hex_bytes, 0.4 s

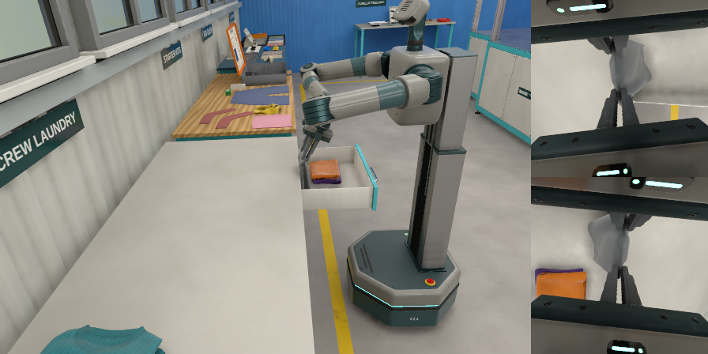R 145 739 1720, -42 91 -5, -91 -42 7, 9. L 141 739 1624, -41 91 9, 91 42 -1, 9. Base. Camera 1632, -3 46 89, 100 6 0

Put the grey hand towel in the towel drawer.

7DC713877800800800F6380D8F98898157E980DF3C800800800
